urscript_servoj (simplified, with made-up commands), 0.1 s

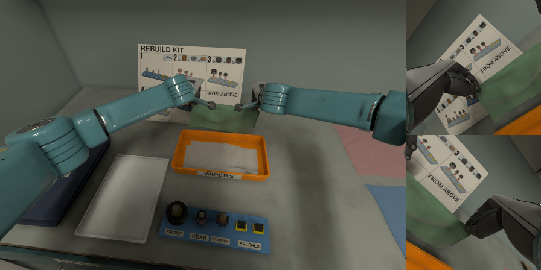R joints 97 16 -110 66 -147 46 -94, 735 -104 138, 37 0 -93, 93 -1 37, 0, tips 15 34 124, 20 46 124, 5 47 124. L joints 78 17 -74 66 19 -54 63, 734 106 137, 37 0 -93, -93 0 -37, 0, tips 17 -45 125, 22 -59 125, 4 -47 126. Torso joints 283. Base. Head 7 45. Camera 159 10 541, 71 9 -70, 12 -99 0
right: servoj([1.6948, 0.2825, -1.9114, 1.1516, -2.5689, 0.8027, -1.6356])
right: rq_move(255)
right: set_thumb([0.015, 0.034, 0.124])
right: set_index([0.020, 0.046, 0.124])
right: set_middle([0.005, 0.047, 0.124])
left: servoj([1.3648, 0.3005, -1.2892, 1.1547, 0.3371, -0.9467, 1.0928])
left: rq_move(255)
left: set_thumb([0.017, -0.045, 0.125])
left: set_index([0.022, -0.059, 0.125])
left: set_middle([0.004, -0.047, 0.126])
set_torso([0.283])
set_base([0.000, 0.000, 0.0000])
set_head([0.1211, 0.7791])

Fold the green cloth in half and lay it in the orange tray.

right: set_thumb([0.016, 0.043, 0.121])
right: set_index([0.020, 0.041, 0.122])
right: set_middle([0.005, 0.045, 0.123])
left: set_thumb([0.016, -0.055, 0.121])
left: set_index([0.021, -0.054, 0.123])
left: set_middle([0.005, -0.043, 0.124])
set_head([0.1231, 0.7786])
